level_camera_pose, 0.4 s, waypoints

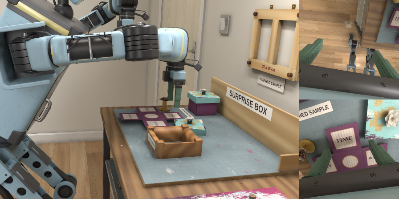R 105 320 1143, 0 100 -1, 21 -1 -98, 82. L -97 154 1426, 0 100 0, 9 0 -100, 110. Base. Camera 412, 1 27 96, 100 -4 0
R526580536500600499521499402082 L476538606500600500509500400110 B500500500

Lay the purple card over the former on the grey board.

R525580539500600499520499402093
